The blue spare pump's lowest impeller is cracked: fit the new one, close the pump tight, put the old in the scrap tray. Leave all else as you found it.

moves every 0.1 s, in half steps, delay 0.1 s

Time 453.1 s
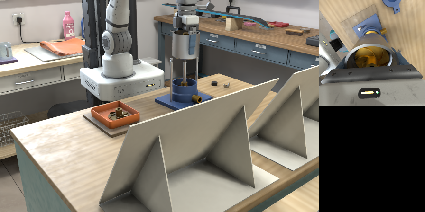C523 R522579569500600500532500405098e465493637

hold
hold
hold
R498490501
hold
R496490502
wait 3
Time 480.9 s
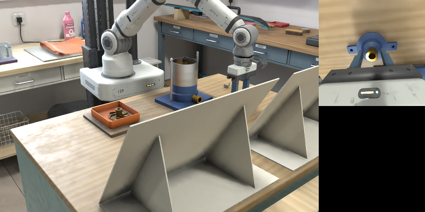C523 R573622558500600500423500436049e508523610

R500498500500500500500
hold
hold
R500500500
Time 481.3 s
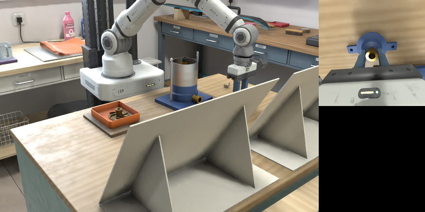C523 R573622558500600500423500436032e508523610

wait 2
R500488500
R498474501
R498446501
R494422501
R487398502
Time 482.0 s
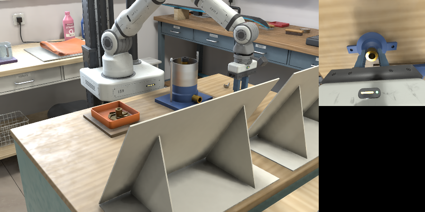C523 R573618558500600500423500436031e507522611

R478390504
R466388507
R455394508
R445402511500498500500
